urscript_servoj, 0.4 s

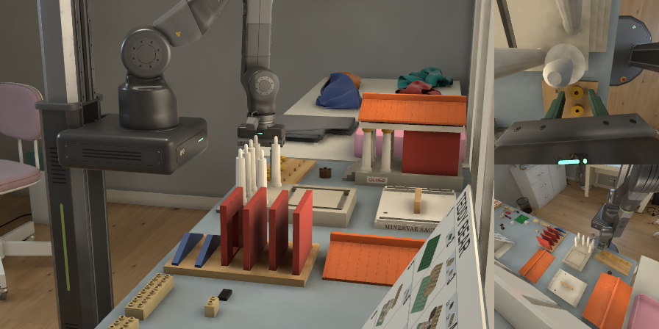R joints -24 56 126 -4 -3 113, 332 52 41, 0 0 -100, -100 -9 0, 44. Torso joints 541. Base. Camera 757 -1552 521, -27 93 -27, 96 27 -1
servoj([-0.4221, 0.9797, 2.2062, -0.0723, -0.0492, 1.9769])
rq_move(152)
set_torso([0.541])
set_base([0.000, 0.000, 0.0000])

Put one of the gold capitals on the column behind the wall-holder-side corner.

servoj([-0.4250, 1.0323, 2.1560, 0.1126, -0.0477, 1.7937])
